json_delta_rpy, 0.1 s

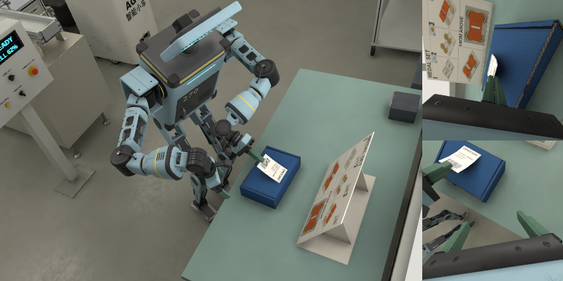R 560 -285 174, 12 34 -93, 85 -52 -8, 103. L 561 -77 122, 80 20 -57, -55 -14 -82, 0. Base. Camera 1338 -799 1423, -57 37 -73, 67 72 -16

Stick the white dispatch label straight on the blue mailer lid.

{"left": {"position": {"x": -2.5, "y": -0.7, "z": -8.3}}}
